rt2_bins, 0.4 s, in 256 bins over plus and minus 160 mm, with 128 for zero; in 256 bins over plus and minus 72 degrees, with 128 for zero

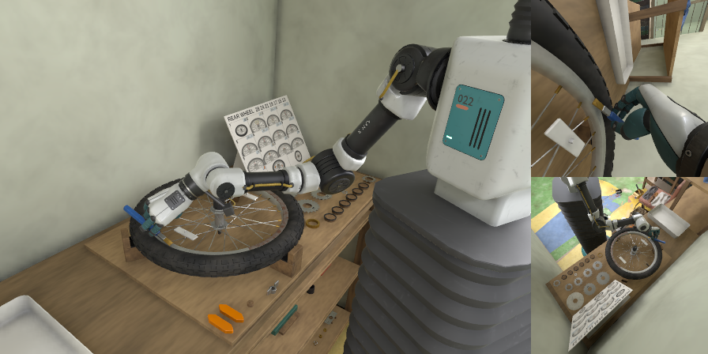R 540 -450 915, 38 -54 -75, 82 58 0, 9, tips 15 33 125, 24 56 126, 5 57 125, -10 43 56, -22 42 51. Base. Camera 645 387 1477, -40 -80 -45, -90 43 4

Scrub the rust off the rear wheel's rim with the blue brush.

0 135 86 137 128 128 101 255 128 128 128 128 128 128 128 128 128 128 128 128 128 128 128 128 128 128
